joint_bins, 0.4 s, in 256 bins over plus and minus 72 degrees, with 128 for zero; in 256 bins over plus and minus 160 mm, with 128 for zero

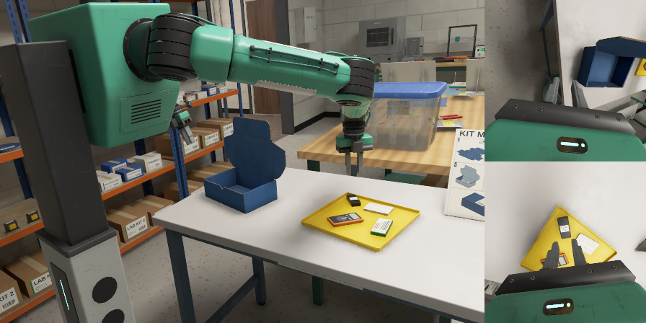R joints 70 40 -94 66 82 -68 -14, 689 -349 127, 1 0 -100, 66 -75 1, 26. L joints 75 66 -100 105 91 -49 27, 542 322 198, 13 -36 -92, -14 -93 34, 26. Torso joints 824. Base. Camera -438 -880 590, 70 65 -31, 66 -75 -9

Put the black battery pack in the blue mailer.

125 126 128 124 128 130 126 110 128 128 128 128 128 128 128 59 128 128 128 128
